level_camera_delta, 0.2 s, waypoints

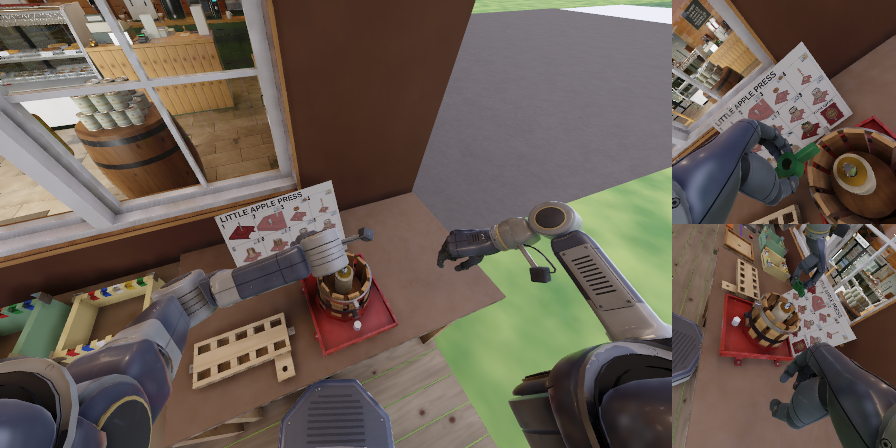R 305 530 304, 1 100 5, -97 -1 23, 14, tips 15 26 124, 15 67 125, 7 43 74, -10 40 66, -22 39 60. L -53 527 320, 0 100 0, 42 0 -91, 24, tips 15 -26 124, 24 -67 125, 6 -64 125, -10 -42 56, -22 -42 50. Base. Camera 800, 0 76 65, 100 0 0

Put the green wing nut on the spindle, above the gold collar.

R500500500t500500500i500500500m500501500r500500499l500500500 L530498501500487500485t502480494i498511497m500508497r500500501l501500500 B500500500
